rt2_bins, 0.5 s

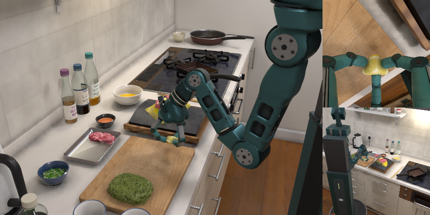R 347 -184 61, 1 0 -100, -99 11 -1, 26, tips 0 -27 137, 16 9 137, -15 9 137. Base. Camera 435 774 681, -5 -89 -45, -100 5 0

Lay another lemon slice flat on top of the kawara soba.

0 128 128 142 128 128 128 237 128 128 128 128 128 128 128 128 128 128 128 128
